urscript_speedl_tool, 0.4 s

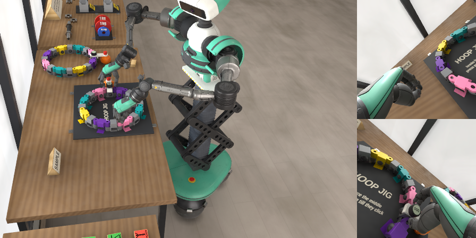R -290 1103 1677, -3 100 2, -99 -3 -16, 42, tips 15 18 124, 24 75 125, 6 75 125, -10 42 60, -22 39 55. L -172 1037 1295, 0 100 -1, 99 0 14, 0, tips 16 -45 122, 24 -53 126, 5 -48 125, -10 -41 60, -22 -40 55. Base. Camera 1187, 5 62 79, 100 -8 0

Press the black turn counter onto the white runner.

speedl(in_tool([0.000, 0.001, -0.040, 0.05, 0.03, 0.00]), a=5) # right
rq_move(142) # right
set_thumb([0.000, 0.000, 0.000]) # right
set_index([0.000, 0.000, 0.000]) # right
set_middle([0.000, 0.000, 0.000]) # right
set_ring([0.002, -0.005, 0.011]) # right
set_little([0.000, -0.002, 0.010]) # right
speedl(in_tool([0.000, 0.000, 0.000, 0.00, 0.00, 0.00]), a=5) # left
rq_move(254) # left
set_thumb([0.000, 0.000, 0.000]) # left
set_index([0.000, 0.000, 0.000]) # left
set_middle([0.000, 0.000, 0.000]) # left
set_ring([0.000, 0.000, 0.000]) # left
set_little([0.000, 0.000, 0.000]) # left
set_base([0.000, 0.000, 0.000])
